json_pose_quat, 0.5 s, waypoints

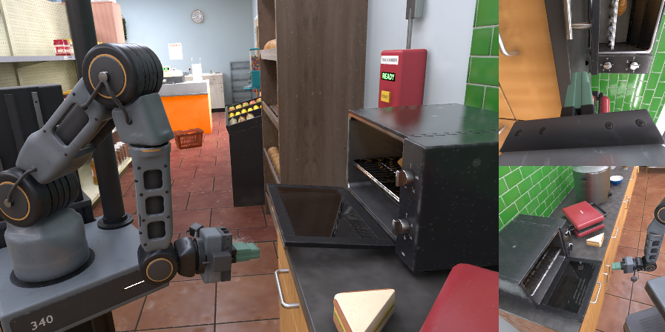R 308 327 937, 29 95 -14, -6 17 98, 0. Camera 852 -65 1326, -77 56 -29, 60 80 -5
{"arm": {"position": [0.308, 0.327, 0.937], "rotation": [0.133, 0.074, 0.752, 0.642], "gripper": 0.000}}

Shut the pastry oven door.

{"arm": {"position": [0.308, 0.332, 0.930], "rotation": [0.136, 0.147, 0.727, 0.656]}}
